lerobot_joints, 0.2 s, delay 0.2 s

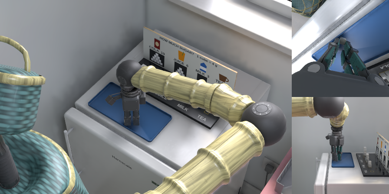R joints 96 19 74 109 90 75 -37, 610 105 883, 0 -1 -100, 80 60 0, 16. Torso joints 654. Base. Camera -217 -559 2236, 53 38 -76, 59 -81 0
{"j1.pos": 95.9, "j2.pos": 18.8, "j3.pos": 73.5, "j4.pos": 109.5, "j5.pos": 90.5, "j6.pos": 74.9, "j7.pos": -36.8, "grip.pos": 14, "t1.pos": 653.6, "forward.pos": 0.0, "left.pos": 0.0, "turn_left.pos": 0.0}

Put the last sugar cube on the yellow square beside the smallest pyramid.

{"j1.pos": 96.8, "j2.pos": 19.0, "j3.pos": 74.0, "j4.pos": 109.7, "j5.pos": 91.5, "j6.pos": 75.4, "j7.pos": -36.8, "grip.pos": 12, "t1.pos": 653.6, "forward.pos": 0.2, "left.pos": 0.0, "turn_left.pos": 0.0}
